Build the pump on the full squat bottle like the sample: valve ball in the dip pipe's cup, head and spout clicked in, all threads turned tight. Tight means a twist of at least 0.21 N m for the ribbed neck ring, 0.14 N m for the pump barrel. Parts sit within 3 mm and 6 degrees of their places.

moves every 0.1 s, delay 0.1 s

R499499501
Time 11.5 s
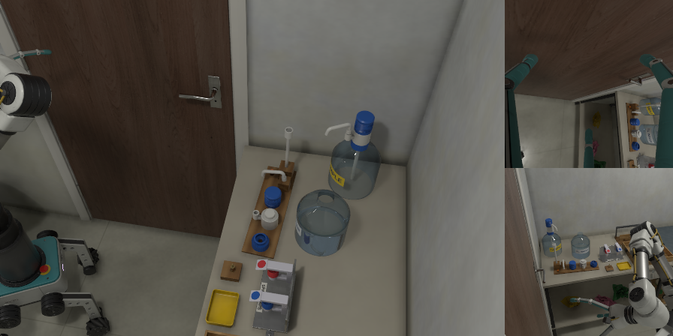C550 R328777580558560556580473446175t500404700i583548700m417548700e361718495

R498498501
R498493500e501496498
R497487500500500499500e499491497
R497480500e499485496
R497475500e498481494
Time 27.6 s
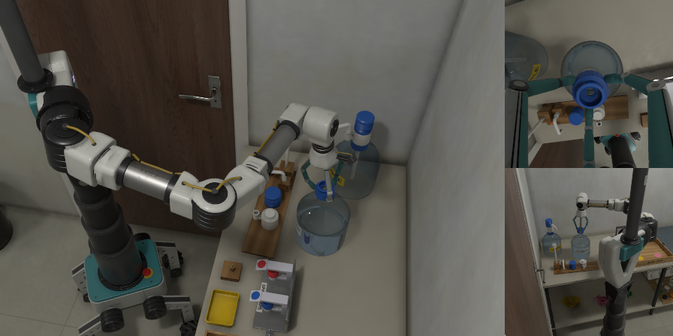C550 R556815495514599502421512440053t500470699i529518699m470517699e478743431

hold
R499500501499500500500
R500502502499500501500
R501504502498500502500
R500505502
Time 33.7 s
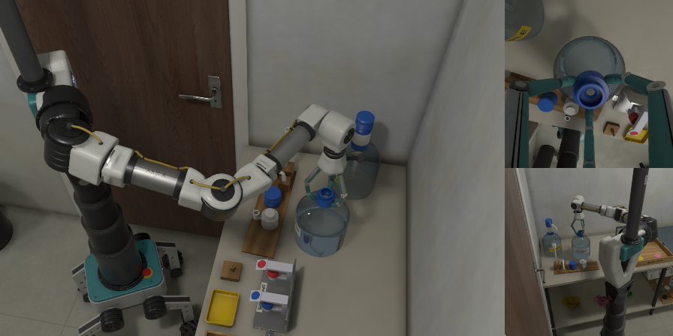C550 R557824495499600498458498409053t500470699i529518699m470518699e480756446

hold
R499499501
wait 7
Rt499514497i477488494m524487493
R498500501t500507499i489494498m512493498
R498501501500499500500t500499500i500500501m500500501
R498501501500498500500i501500500m499500500
R498501501500493500500t500498500i501501500m499501500
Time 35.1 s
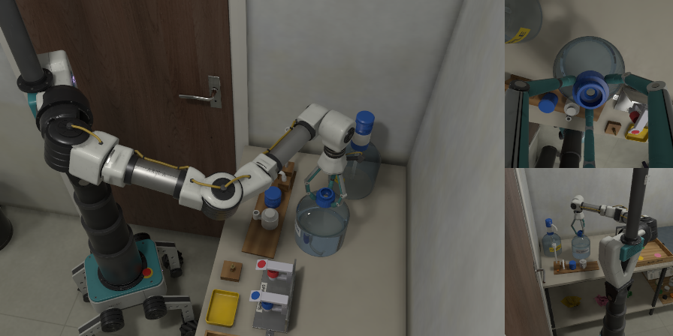C550 R557824495499600498457497410054t500470699i529519700m470519700e480756446

R498500501500480500500t500498500i501501499m498501499
R497499501500465499500t500497500i502501500m497501500
R497498501500450499500t500491500i506502500m494503500
R496498501500440500500i505501500m496502500e500494494
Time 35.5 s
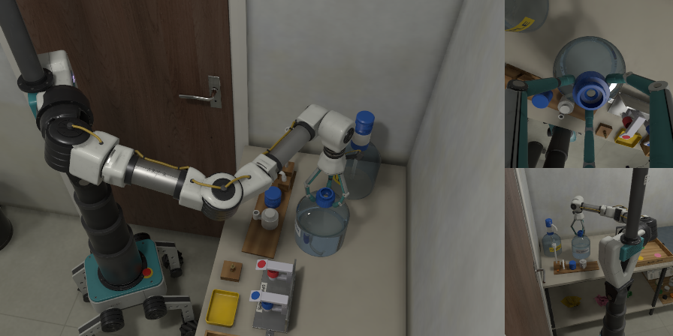C550 R557825495499600498476498403059t500467699i531520699m467520699e480756446

R496498501499435500500i503500500m499500500e501492495
R496498501499433500500m501499500e500492493
R496497501500433500500e500494494
R497498500500433501500e499496495
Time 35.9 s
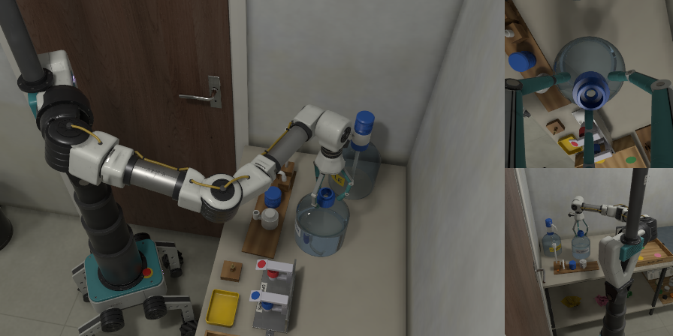C550 R557825495502600497547497412070t500459699i536521699m464521700e480754443

R497498500499433501500
R497499500499433500500
R498498500499433500500e500492495
R498497499500433501500
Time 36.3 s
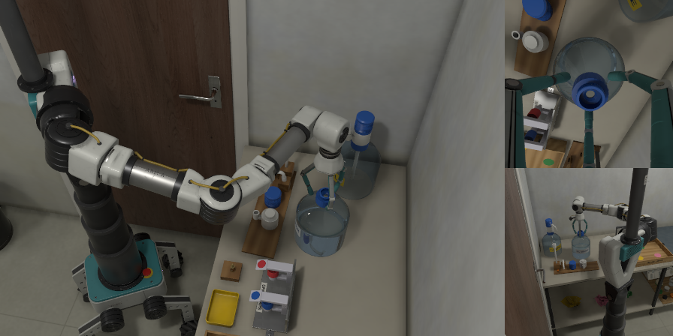C550 R556825495503600498596497472070t500459699i536521699m464521700e480753441

R498497499499433501500
R499498499499433501500
R499499499499433501500
R500498499499433501500
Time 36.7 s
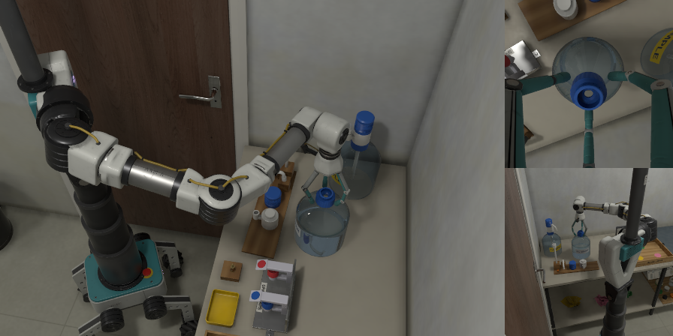C550 R556825495503600500587498549070t500459699i536521699m464521700e480750439

R500498500500433501500e502494503
R500498500500434501500
R500498500500439501500
R499499500499448501500
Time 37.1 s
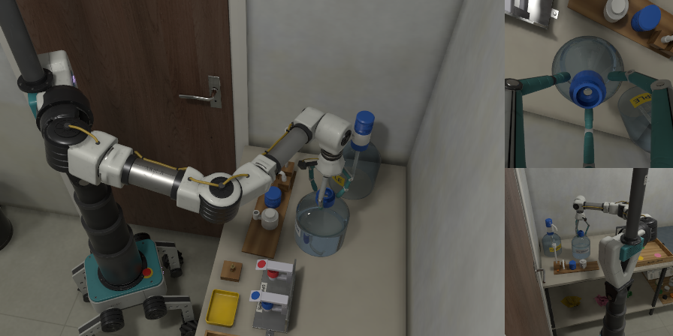C550 R556824495501600501527499596070t500459699i536521699m464521700e480749440

R500498500499466500500
hold
R499498501500494500500
hold
